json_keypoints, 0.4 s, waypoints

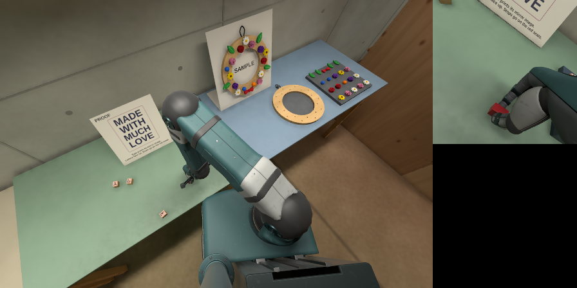R 313 281 22, -27 3 -96, 87 45 -23, 2, tips 15 34 124, 16 58 126, 6 44 72. Base. Camera 5 168 945, 48 -4 -87, -8 -100 0
{"arm": {"points": [345.8, 276.8, 137.4, 303.9, 275.8, 24.4, 323.0, 285.6, 19.4], "thumb": [15.4, 33.7, 123.9], "index": [16.0, 57.6, 125.5], "middle": [6.2, 44.0, 71.7]}, "base": [0.0, 0.0, 0.000]}

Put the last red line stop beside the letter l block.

{"arm": {"points": [350.7, 267.3, 156.6, 307.9, 270.1, 44.1, 325.5, 278.2, 39.4], "thumb": [16.1, 46.2, 119.8], "index": [18.0, 44.5, 120.7], "middle": [6.2, 44.1, 67.0]}}
